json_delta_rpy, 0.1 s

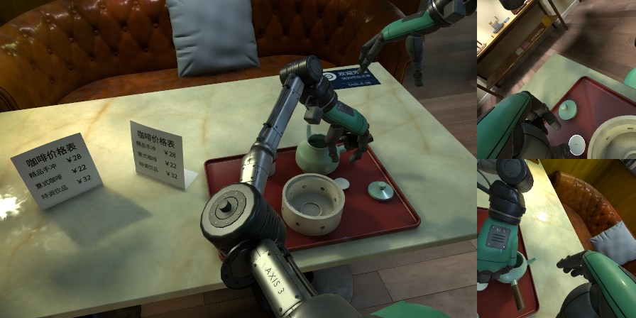R 610 -179 259, -2 1 -100, 81 58 -1, 96, tips 15 -12 123, 21 106 124, 4 106 125, -13 107 122, -28 104 102. L 552 -57 115, -1 0 -100, 43 90 -1, 11, tips 15 -29 125, 15 -66 126, 6 -44 75, -10 -40 66, -21 -39 59. Base. Camera 76 341 651, 70 -23 -67, -35 -94 -4

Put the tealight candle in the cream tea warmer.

{"left": {"position": {"x": 1.9, "y": -2.6, "z": -12.5}, "rotation": {"roll": 0.0, "pitch": 0.1, "yaw": -1.6}, "grip": 0.35, "thumb": {"thumb_x": 1.0, "thumb_y": 3.3, "thumb_z": 0.1}, "index": {"index_x": 0.7, "index_y": -3.1, "index_z": 0.1}}}
